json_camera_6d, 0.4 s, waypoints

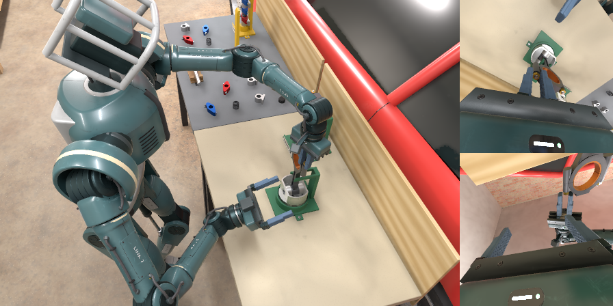R 147 124 1123, 90 -41 -13, -25 -75 61, 110. L 224 29 1176, -1 66 75, -61 -60 52, 15. Base. Camera 1170, 0 -65 -76
{"right": {"position": [0.147, 0.124, 1.123], "rotation": [0.352, 0.520, 0.779, -0.249, -0.750, 0.613], "gripper": 0.110}, "left": {"position": [0.224, 0.029, 1.176], "rotation": [-0.793, 0.450, -0.410, -0.609, -0.600, 0.519], "gripper": 0.015}, "base": [0.000, 0.000, 0.000]}

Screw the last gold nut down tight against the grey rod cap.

{"right": {"position": [0.147, 0.124, 1.123], "rotation": [0.353, 0.520, 0.778, -0.249, -0.749, 0.614], "gripper": 0.110}, "left": {"position": [0.227, 0.029, 1.176], "rotation": [-0.060, 0.752, -0.657, -0.998, -0.056, 0.027], "gripper": 0.027}, "base": [0.000, 0.000, 0.000]}
